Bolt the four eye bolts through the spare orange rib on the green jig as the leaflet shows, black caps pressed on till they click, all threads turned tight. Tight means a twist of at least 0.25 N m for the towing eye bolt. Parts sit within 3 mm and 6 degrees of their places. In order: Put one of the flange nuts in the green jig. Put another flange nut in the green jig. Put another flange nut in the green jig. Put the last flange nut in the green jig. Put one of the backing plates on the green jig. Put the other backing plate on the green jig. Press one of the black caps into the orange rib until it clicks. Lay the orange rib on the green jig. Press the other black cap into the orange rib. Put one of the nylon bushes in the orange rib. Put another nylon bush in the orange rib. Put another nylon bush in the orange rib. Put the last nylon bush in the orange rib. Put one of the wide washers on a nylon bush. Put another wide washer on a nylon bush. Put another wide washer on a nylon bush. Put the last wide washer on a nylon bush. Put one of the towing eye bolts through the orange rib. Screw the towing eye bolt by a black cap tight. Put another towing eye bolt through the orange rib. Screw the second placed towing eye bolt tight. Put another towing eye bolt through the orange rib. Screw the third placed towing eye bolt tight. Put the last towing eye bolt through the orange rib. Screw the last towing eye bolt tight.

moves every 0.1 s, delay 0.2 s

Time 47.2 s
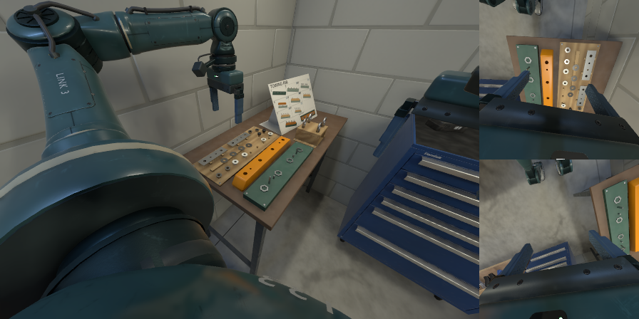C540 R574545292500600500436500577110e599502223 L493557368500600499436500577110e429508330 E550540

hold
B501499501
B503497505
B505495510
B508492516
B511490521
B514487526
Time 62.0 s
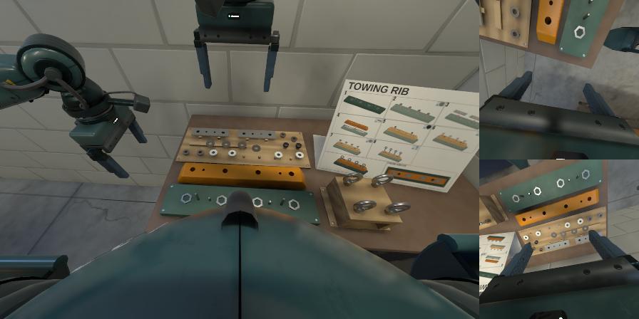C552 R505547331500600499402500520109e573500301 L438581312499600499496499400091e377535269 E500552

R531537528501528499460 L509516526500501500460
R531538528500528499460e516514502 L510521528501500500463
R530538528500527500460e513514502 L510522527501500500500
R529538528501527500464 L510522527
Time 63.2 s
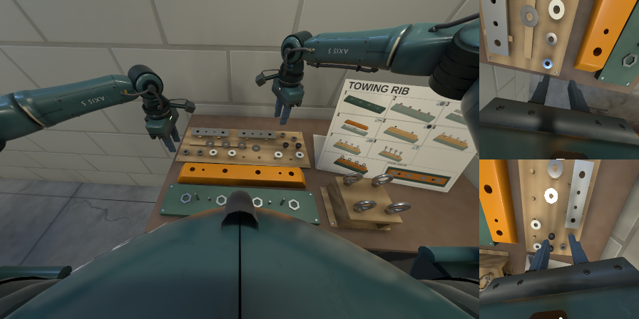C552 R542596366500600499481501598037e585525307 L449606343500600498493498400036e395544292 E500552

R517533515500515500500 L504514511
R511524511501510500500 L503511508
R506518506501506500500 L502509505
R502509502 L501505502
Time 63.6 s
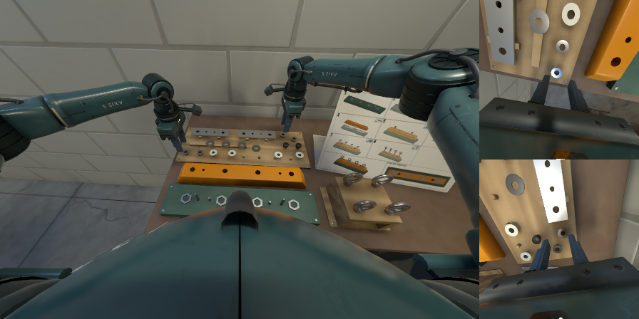C552 R550610373499600499505501600037e582535308 L451612348500600499493499400036e399546295 E500552

hold
hold
hold
R500507501 L500508501
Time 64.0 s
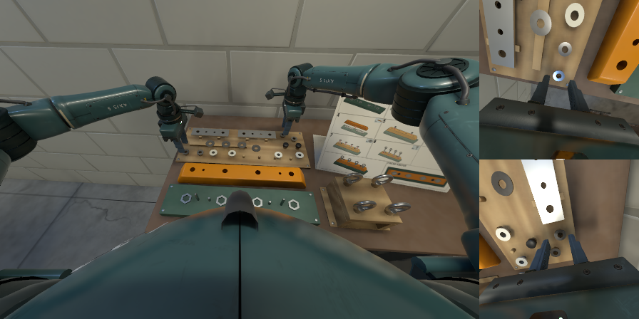C552 R550612373499600500507500600037e581536309 L451614348500600499493499400036e399547296 E500552

R499514502 L500515501
R499517502 L500518500
R499515501 L500515500
R500510500 L501511500
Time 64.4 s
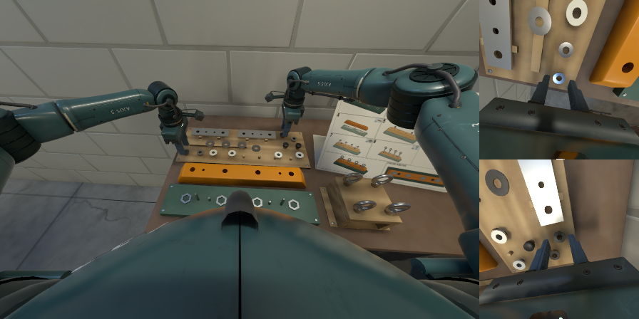C552 R550617374500600499507501600037e580539309 L451618348499600499493499400036e400549296 E500552

R500507500 L501508500
R500504501
hold
L500500500
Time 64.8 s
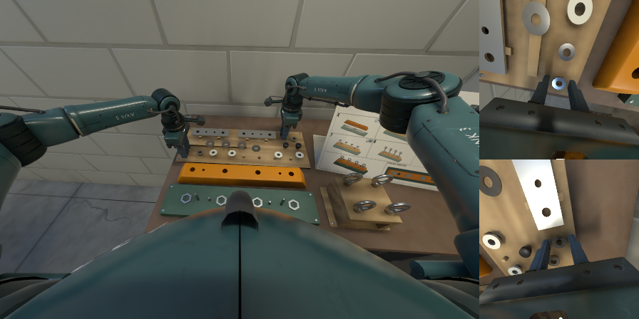C552 R550620374500600500507500600037e579541309 L452622348500600499493499400036e401551296 E500552

R500499499500500500480 L500500500500501500480
hold
hold
hold
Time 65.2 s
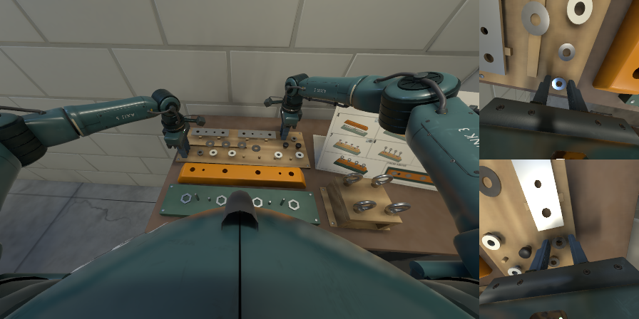C552 R550620374500600500507500600027e579541309 L452622348500600499492499400026e401551296 E500552

hold
hold
R500491500
R499481498
R495473488500502500500
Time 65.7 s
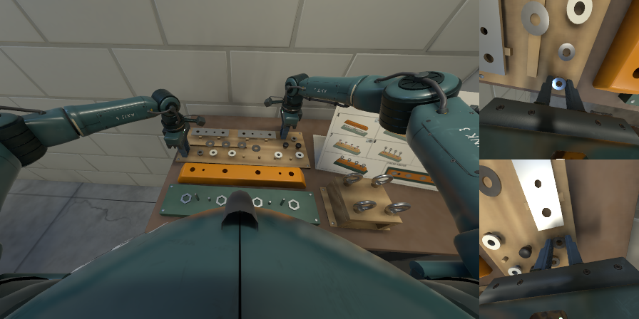C552 R550619374500600500507500600025e579540309 L452622348500600499492499400025e401551296 E500552

R489472475500505500500e519468493
R484477463500507500500e521468491
R481486456499508500500
R480492452499509500500
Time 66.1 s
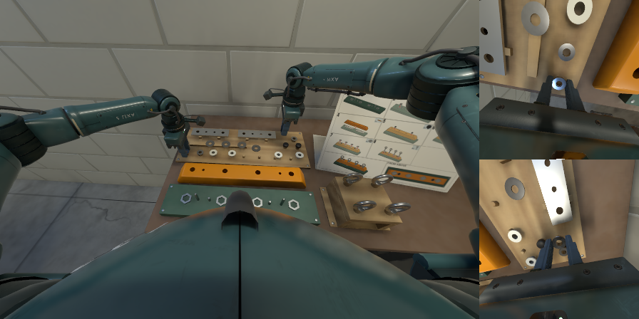C552 R546608365500600500513500599025e587529307 L452622349500600499492499400025e401551296 E500552

R480495451499510500500
R479497451500509500500
R479499451500509500500
R479501451499509500500e498486497
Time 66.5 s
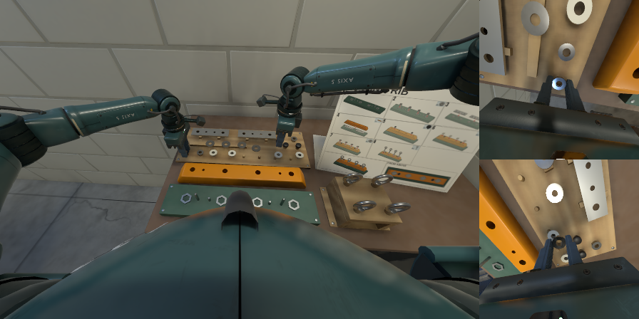C552 R537606344500600500526500597025e592521303 L452622349500600499492499400025e401551296 E500552

R479502452499509500500
R479503452499509500500
R479504451500509500500
R480506452500510500500
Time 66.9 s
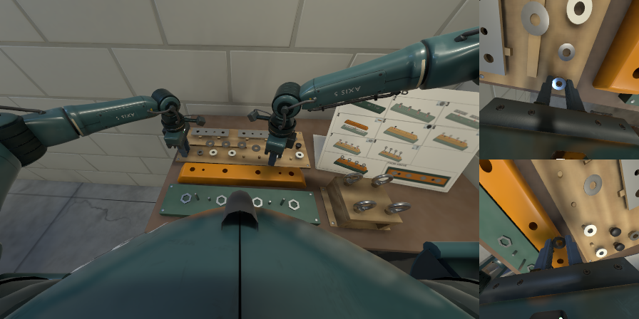C552 R530606326500600500537500593025e592517302 L452622348500600499492499400025e401551296 E500552

R480508454500509500500
R483508460499508500500e480496506
R486507466499506500500
R489506475500505500500
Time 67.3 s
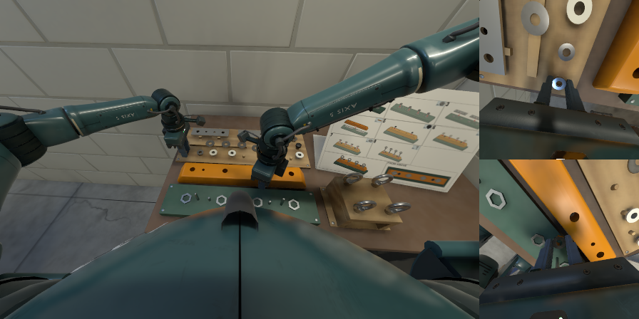C552 R521609305501600500550499587025e583514304 L452622348500600499492499400025e401551296 E500552

R492504483500503501500
R497502492
R499501497
hold
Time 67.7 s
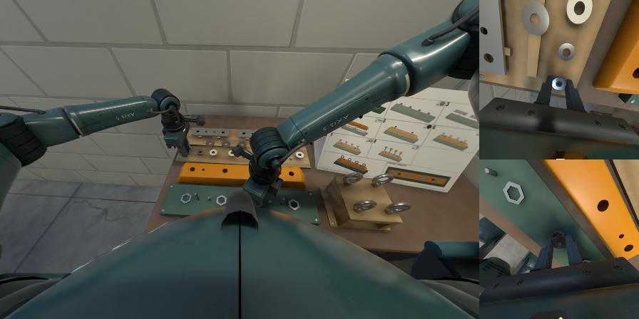C552 R517611297500600500554500584025e579514306 L452622348500600499492499400025e401551296 E500552

hold
R500506500
R500511500
R500511500
R500508501500499500500
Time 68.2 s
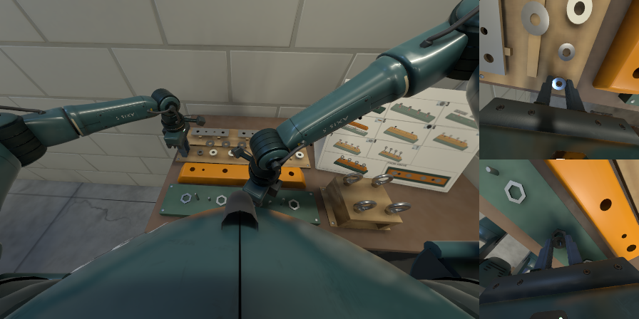C552 R517613297500600500554500584025e578516307 L452622349500600499492499400025e401551296 E500552

R500505500500493500500
R500502500500485500500
R500500500500481500500
R500499500500480500500
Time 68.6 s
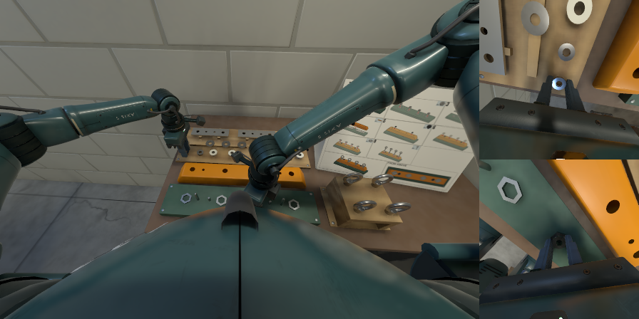C552 R517616297501600500551500586025e577518307 L452622348500600499492499400025e401551296 E500552

R500499500500480500500
R500500500500480500500e498496500
R500500500500479500500
R500500500500479500500
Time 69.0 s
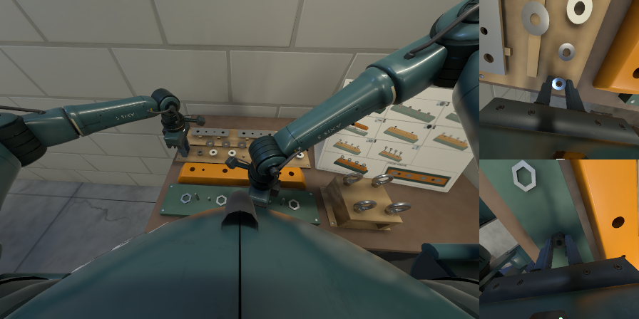C552 R517616297501600500525500597025e577518307 L452622348500600499492499400025e401551296 E500552

R500500500500479500500
R500500500500479500500
R500500500500480500500
R500500500500480500500
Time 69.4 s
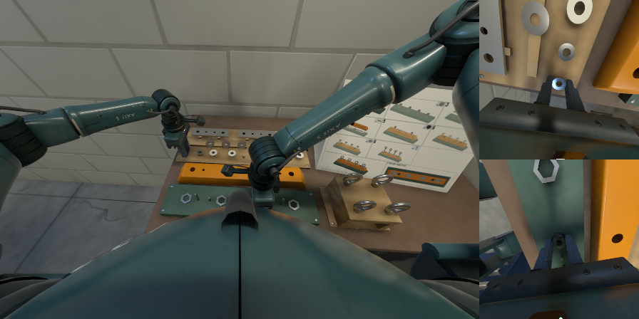C552 R517616297501600500492500600025e577517307 L452622348500600499492499400025e401551296 E500552

R500500500500480500500
R500500500500483500500
R500500500500493500500
R500500500500503500500
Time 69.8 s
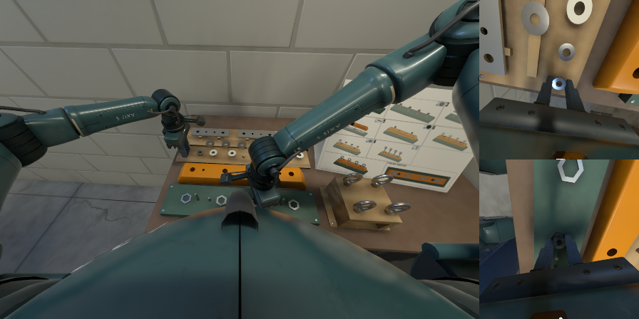C552 R517616297501600500468500595025e577517307 L452622348500600499492499400025e401551296 E500552

R500501500500507500500
R500501500500506500500e499498500
R500501500500504500500
hold
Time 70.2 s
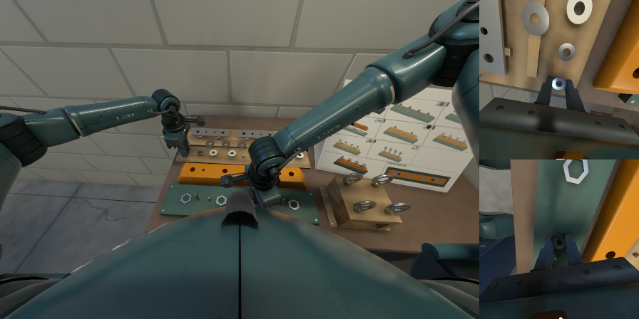C552 R517616297501600500466500594025e577518307 L452622348500600499492499400025e401551296 E500552

R500500500
hold
L500499500
L500493500
R500500500500500500510 L500487500
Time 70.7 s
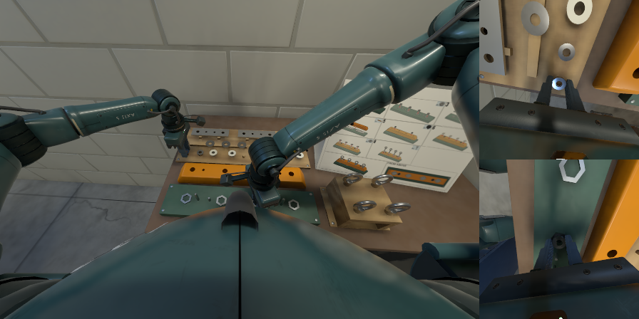C552 R517617297501600500469500595025e576517307 L452622348500600499492499400025e401551296 E500552

R500500500500500500508 L500484496500498500500
L502483491499497500500
L504484485499495500500
R500499500 L505484479500494500500
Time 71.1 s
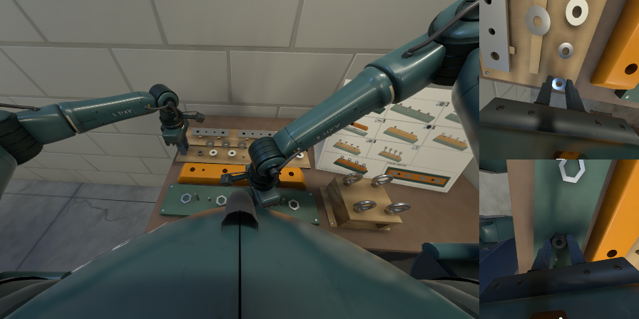C552 R517617297501600500469500595033e576517307 L452618348500600499493499400025e400549296 E500552

R500491500 L506488474500492500500
R501483503 L506491471500491500500
R510479515500503500500 L507494469499491500500
R519480530500505500503 L507495468499491500500
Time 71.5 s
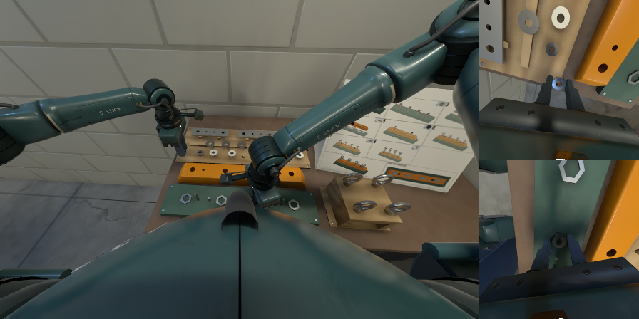C552 R517614297501600500469500595033e578515306 L454611338499600499504499400025e395546292 E500552

R526487542500507500500 L507497468499491500500
R529496547500507500500 L508498468500491500500
R531502550500508500500e524506492 L507500468500490500500
R530504549500508500500e516508495 L507502469499491500500
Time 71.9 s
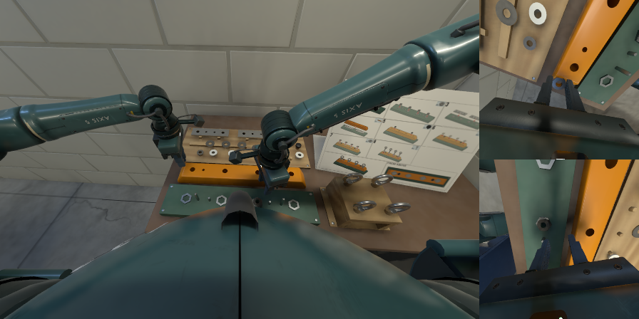C552 R525607310500600500477500597036e590514302 L457609325499600499517499402025e391546288 E500552

R530505550500508500500e514512497 L507503470499491500500
R531505550500507500500e514521499 L507503471500491500500
R531505550500507500500e511522500 L506504474500492500500
R530506549501508499500 L505506478499494500500
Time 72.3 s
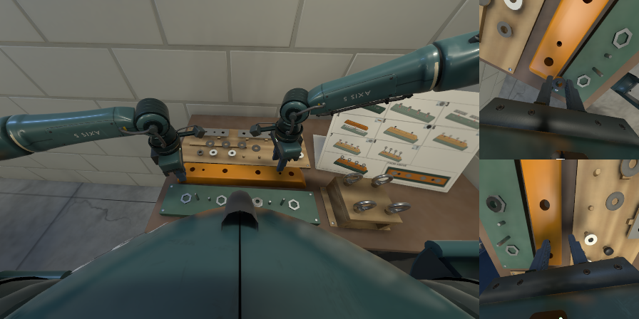C552 R538609331500600499488501599036e597519300 L460609312499600499531499405025e389547286 E500552

R530505549501508499500 L504506482499495500500e498501499
R529505547500507500500 L503505486500496500500
R526503543500507500500 L503503489500497500500
R522503537501506500500 L502504491500497500500
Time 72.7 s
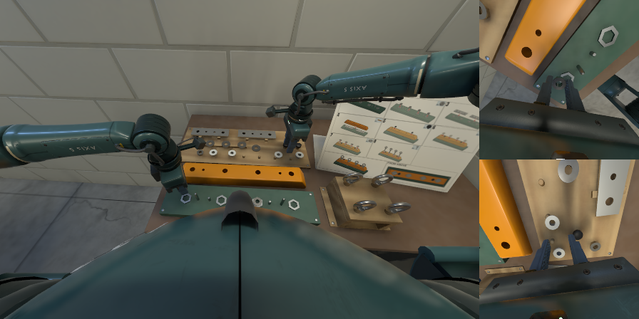C552 R551611352500600499499501600036e597527302 L462611303499600499539499408025e389548286 E500552

R516501528501504500500 L501502495
R510501518501503500500
R505500509
L500500500
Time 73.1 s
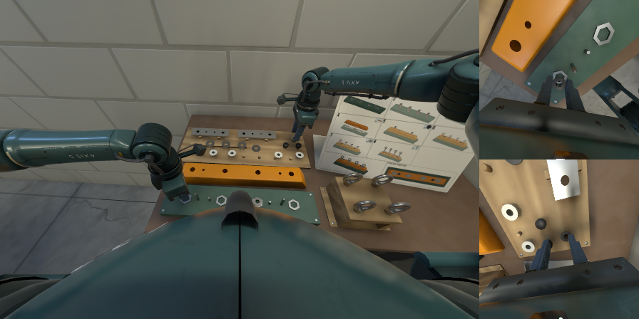C552 R560612366499600499506501600036e593532304 L462612300499600499542499409025e389549286 E500552

hold
hold
R500508501 L500506500
R500515501 L500512499
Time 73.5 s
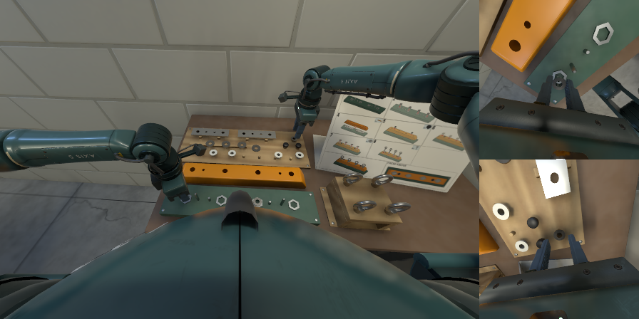C552 R560612368499600500507500600036e592532305 L462612300499600499542499409025e389549286 E500552

R500518500 L500512500
R500515499 L500508500500502500500
R500511500 L500504500500508500500
R500508500500500500480 L500502500500515500500
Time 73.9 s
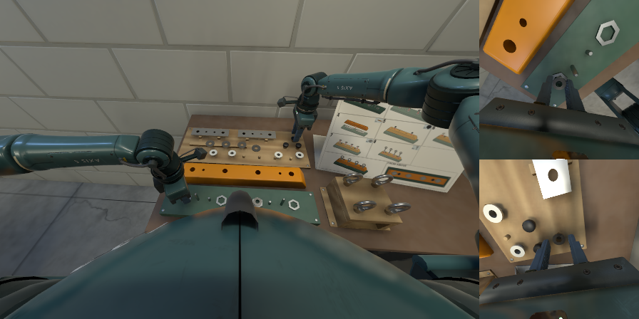C552 R560618368499600500507500600036e591535305 L462617300499600499541499409025e389551286 E500552

L500502500500519500500
L500502500500520500500
L500502500500520499500
L500502500500520499500
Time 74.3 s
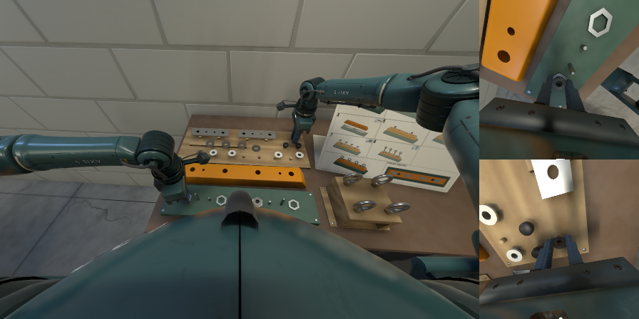C552 R560620368499600500507500600025e591537306 L462617300499600499518499402025e389551286 E500552

L500501500500520500500
L500501500500521500500
L500501500500520500500e501495502
R500500500 L500501500500520500500
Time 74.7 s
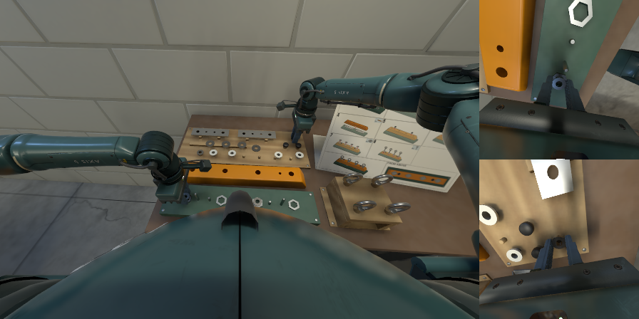C552 R560620368499600500507500600025e591537305 L462617299500600499493499400025e389550286 E500552

L500500500500520500500
L500500500500520500500
L500500500500520500500
L500500500500518500500
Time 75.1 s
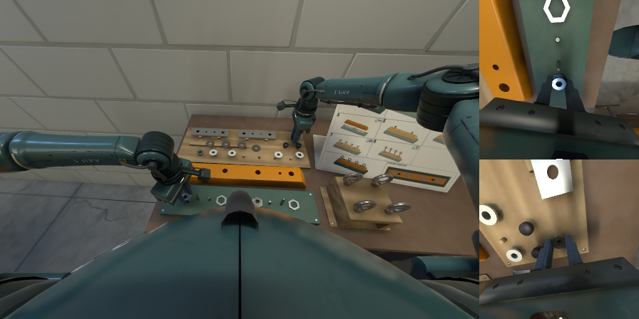C552 R560620368499600500507500600025e591537305 L462617299500600499461499408025e389548286 E500552

L500500500500508500500
L500500500500497500500
L500501501500492500500
L500501501500494500500
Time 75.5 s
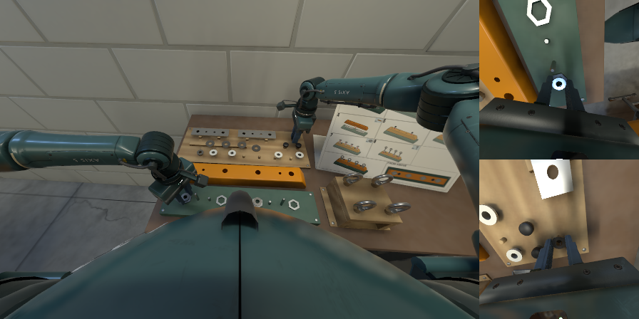C552 R560620368499600500507500600025e591537305 L462617299500600499450499413025e389548286 E500552

L500500500500497500500
hold
L500500500500499500500
hold
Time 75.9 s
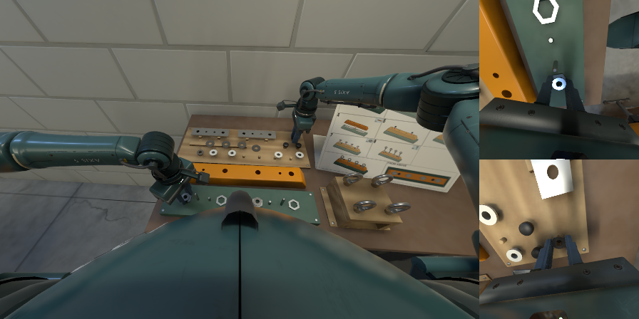C552 R560620368499600500507500600025e591537305 L462617299500600499455499411025e389549286 E500552

hold
R500490500
R499480498 L500501500500500500510
R497475488500502500500 L500501500500500500508
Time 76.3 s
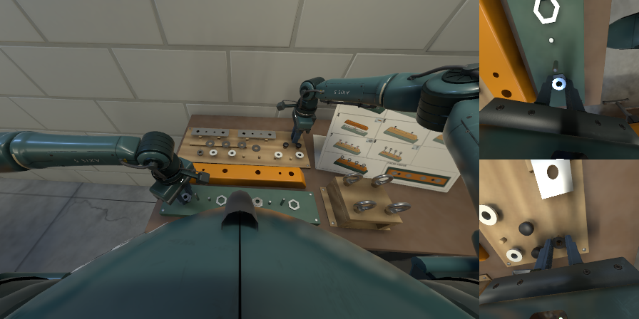C552 R560619368499600500507500600025e591536305 L462617299500600498456499410025e389549286 E500552

R495477476500505500500
R493480466500507500500e520475487
R491485460499508500500e518476486 L500498500
R490491455499509500500 L500491500
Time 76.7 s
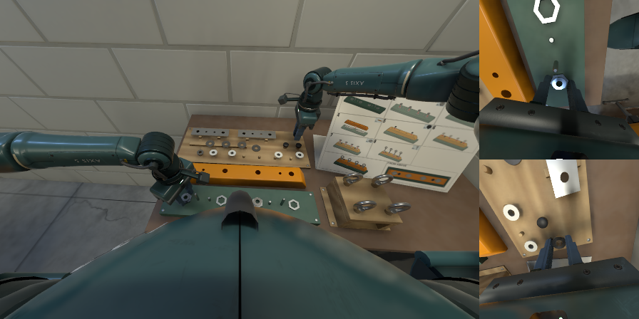C552 R558609359499600500513500599025e598527301 L462618299500600498456499410033e389549286 E500552

R490495453499509500500 L500482503
R490497453499509500500e519496486 L501480515500496500500
R490498453499510500500e517499487 L502483531500493500503
R490500453500510500500e514498488 L503490543500490500500
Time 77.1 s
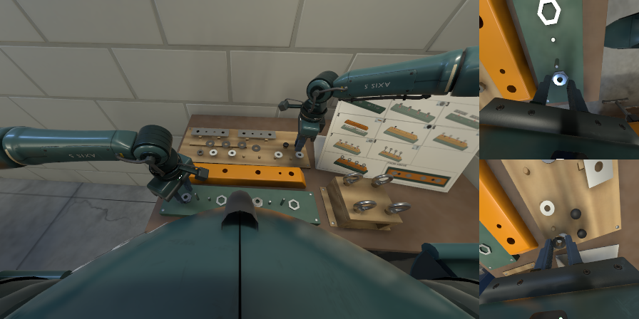C552 R554606340500600500526500597025e606521295 L462612302500600499458499409033e389546287 E500552

R490501454500509500500 L503496548500489500500
R489502453500509500500 L503500550500489500500
R489504453499509500500e507503495 L503502550501489500500e519498517
R490506455499509500500e506510497 L503505549501489500500
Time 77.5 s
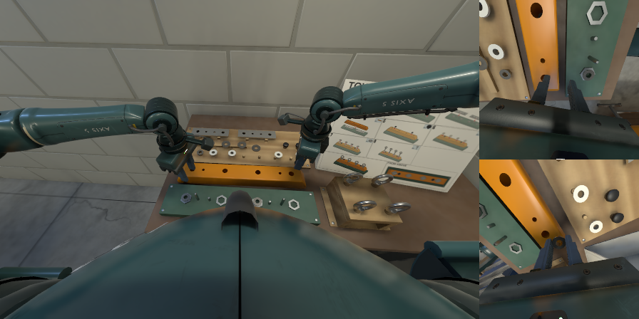C552 R550606320500600500539500592025e611520290 L464609321500600498472498404036e395545292 E500552

R491507458499509500500 L503506547501489500500
R492507464500508500500 L503506541500491500500
R493507469500506500500 L502506534500493500500
R495506478500504500500 L501505523501495500500
